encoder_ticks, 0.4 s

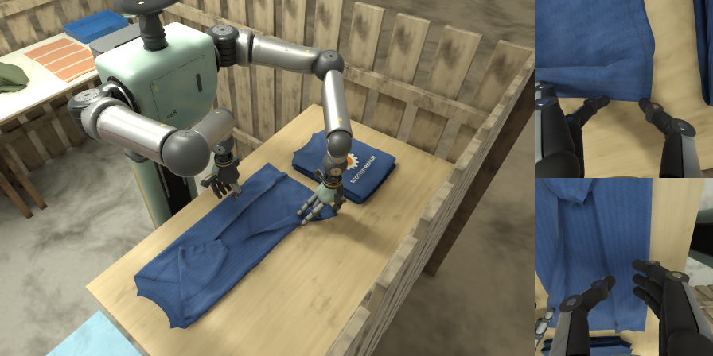R joints 100 2 -112 130 -68 -6 35, 278 -3 103, 0 0 -100, -100 0 0, 24, tips 0 -22 145, 23 20 147, 0 20 146, -23 20 146. L joints 85 32 -108 86 -69 -2 24, 553 195 29, 0 -1 -100, 49 87 -1, 42, tips 0 31 145, 23 -99 132, 0 -28 147, -23 -103 129. Torso joints 763. Base. Camera 931 -552 1056, -45 52 -72, 77 64 -2
3181,2074,775,3533,1279,1977,2448,24,0,-22,145,23,20,147,0,20,146,-23,20,146,3014,2415,822,3022,1267,2023,2325,42,0,31,145,23,-99,132,0,-28,147,-23,-103,129,763,0,0,2048

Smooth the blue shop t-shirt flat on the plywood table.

3180,2074,775,3533,1279,1977,2448,24,0,-22,145,23,20,147,0,20,146,-23,20,147,3006,2412,820,3015,1274,2019,2320,42,0,31,145,23,-103,128,0,-28,146,-23,-103,129,763,0,0,2048
